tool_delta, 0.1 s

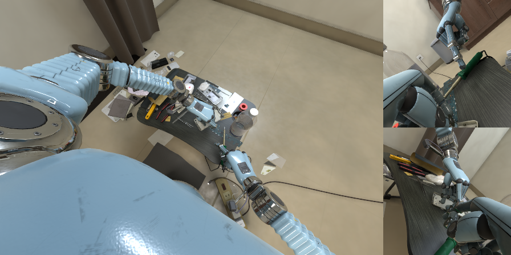R 148 600 78, -11 99 2, -23 -5 97, 0, tips 34 119 86, 32 166 127, 6 63 69, -9 58 62, -21 58 56. L 82 623 255, 11 99 -4, -87 12 49, 0, tips 18 -75 126, 17 -105 128, 7 -69 81, -9 -63 71, -20 -60 63. Camera 924, 0 93 36, 100 0 0

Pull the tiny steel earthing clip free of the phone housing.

R500500500t500500501i500500500m500500500r500500501l501500500 L498501499499498490500t497500500i500501500m500500500r500500500l500500500
